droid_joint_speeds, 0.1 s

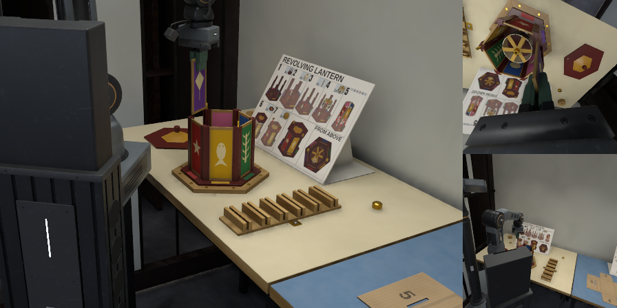R joints 47 -12 124 0 67 154, 264 -217 1103, 1 0 -100, 35 94 0, 3. Torso joints 506. Base. Camera -1200 -533 1449, 92 14 -37, 16 -99 2

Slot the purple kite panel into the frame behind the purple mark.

[0.00, 0.03, 0.04, 0.00, -0.06, 0.00, 1.00, 0.000, 0.000, 0.000, 0.00]
